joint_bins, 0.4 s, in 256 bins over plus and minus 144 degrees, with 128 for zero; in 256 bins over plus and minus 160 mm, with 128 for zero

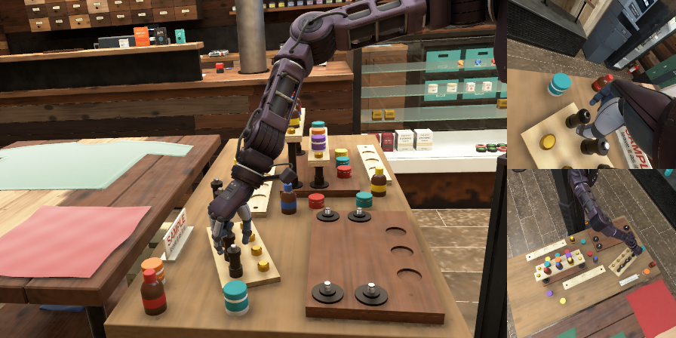R joints 80 43 -125 72 49 -21 68, 590 -275 80, 0 0 -100, 100 3 0, 27, tips 13 12 105, 13 67 106, 5 37 63, -8 34 56, -18 33 50. Torso joints 774. Base. Camera 916 335 477, -50 -80 -34, -83 55 -7

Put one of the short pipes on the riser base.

126 127 129 126 127 129 128 48 128 132 128 128 123 128 128 128 128 128 128 128 128 128 128 128 128 128 128
